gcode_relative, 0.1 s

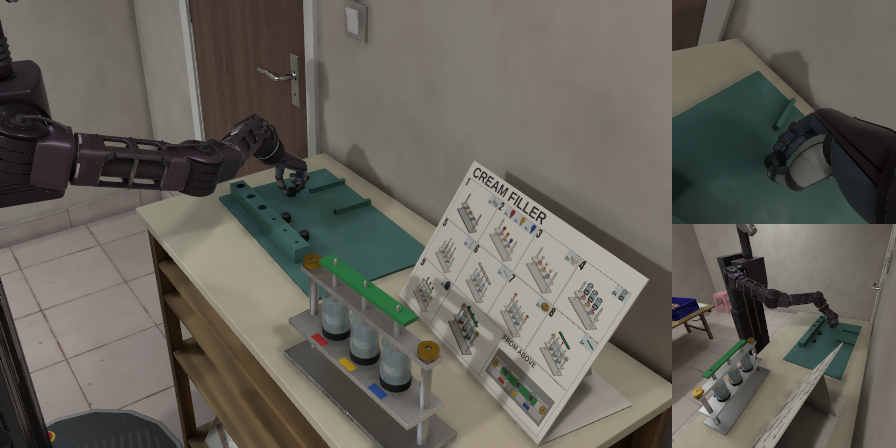R 606 126 44, 0 0 -100, 98 21 0, 15, tips 13 25 104, 20 53 105, 5 53 105, -8 33 53, -17 33 48. Base. Camera 204 -1329 862, 28 81 -52, 94 -34 -1

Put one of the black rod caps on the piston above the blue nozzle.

G91 G1 X-1.1 Y-24.5 Z13.1 A0.0 B0.6 C-2.4 S0.4
M100 (little) -0.8 0.0 -1.0
